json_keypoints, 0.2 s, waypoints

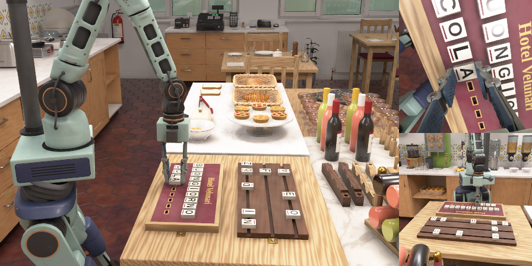R 340 -42 40, -1 0 -100, 95 -30 -1, 35. Base. Camera 131 -1329 629, 21 92 -33, 97 -22 -1
{"arm": {"points": [340.6, -41.7, 160.4, 313.8, -33.3, 40.5, 366.0, -49.7, 40.2]}, "base": [0.0, 0.0, 0.000]}

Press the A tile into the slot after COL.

{"arm": {"points": [340.5, -41.6, 151.4, 318.0, -34.7, 31.5, 361.8, -48.4, 31.3]}}
